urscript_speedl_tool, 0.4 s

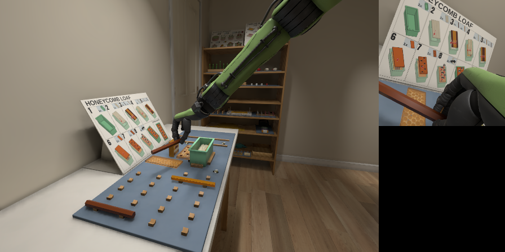R -38 217 646, -19 98 7, -70 -18 69, 9, tips 15 35 124, 23 59 126, 7 59 125, -10 44 55. Base. Camera 330, 0 25 97, 100 1 0

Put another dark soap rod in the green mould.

speedl(in_tool([-0.206, 0.032, -0.106, 0.30, -0.09, -0.64]), a=5)
rq_move(255)
set_thumb([0.000, 0.000, 0.000])
set_index([0.000, 0.000, 0.000])
set_middle([0.000, 0.000, 0.000])
set_ring([0.000, 0.000, 0.000])
set_base([0.000, 0.000, 0.000])
